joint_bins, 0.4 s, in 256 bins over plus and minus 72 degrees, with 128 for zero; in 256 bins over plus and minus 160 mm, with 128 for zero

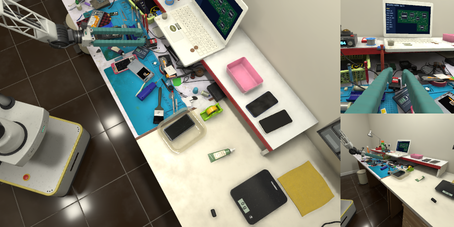R joints -59 20 134 34 -46 -11, 666 684 93, 78 51 -35, 52 -85 -8, 31. Torso joints 164. Camera 1048 -115 1179, -8 35 -93, 96 27 1

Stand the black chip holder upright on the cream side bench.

131 136 121 123 128 130 42 128
